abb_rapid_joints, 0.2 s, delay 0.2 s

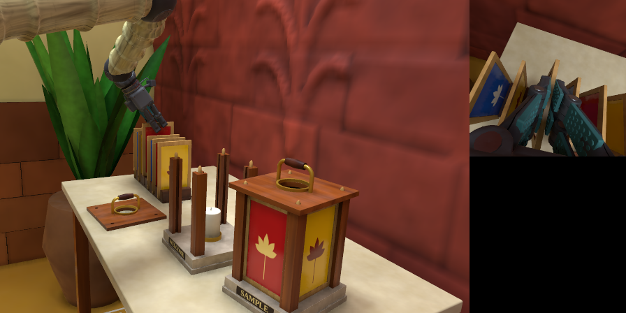R joints 106 -19 66 77 -106 -70 -77, 720 427 984, 59 0 -81, 0 -100 0, 5. Torso joints 688. Base. Camera 223 -915 1233, 50 83 -24, 86 -51 5
MoveAbsJ [105.6,-19.4,65.9,76.8,-106.2,-69.9,-77.0], vmax, fine, tool0;
g_MoveTo 5.2;
Set_torso [688.5];
Set_base [0.0,0.0,0.0];

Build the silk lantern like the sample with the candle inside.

MoveAbsJ [111.1,-16.9,71.2,78.1,-101.9,-73.9,-77.0], vmax, fine, tool0;
g_MoveTo 0.0;
Set_torso [687.2];
Set_base [0.1,0.0,0.0];
